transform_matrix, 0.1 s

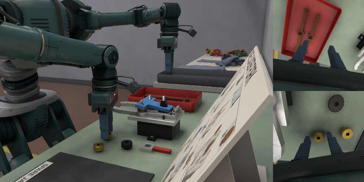R 387 -117 22, -1 0 -100, 29 -96 -1, 41. L 460 243 152, 0 0 -100, 14 -99 0, 51. Base. Camera 727 -672 294, -40 89 -24, 91 40 -2
right matrix: 0.957 0.290 -0.011 0.387 0.290 -0.957 0.002 -0.117 -0.009 -0.005 -1.000 0.022; gripper: 0.041
left matrix: 0.991 0.135 0.001 0.460 0.135 -0.991 0.000 0.243 0.001 0.000 -1.000 0.152; gripper: 0.051
base: 0.000 0.000 0.000

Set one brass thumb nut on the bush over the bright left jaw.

right matrix: 0.957 0.290 -0.009 0.387 0.290 -0.957 0.003 -0.117 -0.008 -0.006 -1.000 0.013
left matrix: 0.991 0.135 0.001 0.460 0.135 -0.991 0.000 0.242 0.001 0.000 -1.000 0.152
